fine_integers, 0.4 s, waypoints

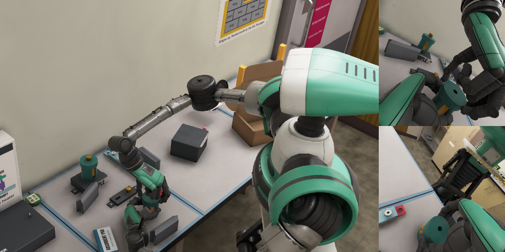R 388 -152 83, 0 0 -100, -98 20 0, 55, tips 15 10 124, 24 79 126, 6 80 125, -10 41 66, -21 39 60. L 391 -150 39, -54 -78 -30, -82 57 0, 44, tips 15 -16 124, 23 -75 126, 6 -76 125, -10 -43 56, -22 -42 51. Base. Camera 345 1024 1220, -3 -81 -58, -100 -3 9
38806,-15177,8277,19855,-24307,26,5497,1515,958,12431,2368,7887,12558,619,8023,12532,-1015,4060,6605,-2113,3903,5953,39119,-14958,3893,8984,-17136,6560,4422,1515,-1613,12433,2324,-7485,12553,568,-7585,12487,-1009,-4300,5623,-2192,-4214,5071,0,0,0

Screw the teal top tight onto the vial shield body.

38736,-15161,8128,14593,-27776,32,3430,1914,5805,10981,2173,5468,12007,545,5615,11774,-1013,4058,6226,-2017,3903,5617,39146,-14997,3872,8982,-17128,6548,2940,1928,-6107,10733,2125,-5119,11883,525,-5376,11755,-1036,-4256,5702,-2146,-4132,5099,-15,-9,-5
